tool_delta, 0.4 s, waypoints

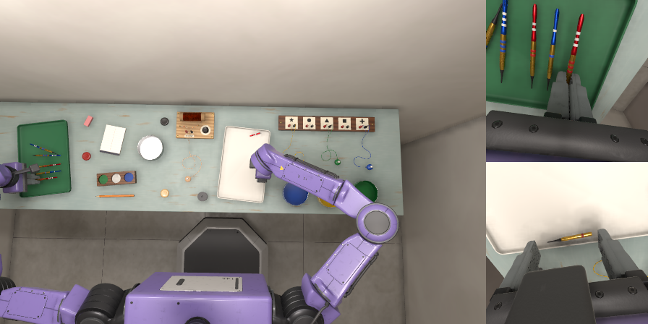R 78 1120 122, 0 100 0, 8 0 100, 82. L -727 1130 77, -1 100 0, 13 0 -99, 6. Base. Camera 1169, 1 99 13, 100 -1 0

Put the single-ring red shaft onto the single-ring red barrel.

R498502530500500502500 L500502522500500500494 B500500500
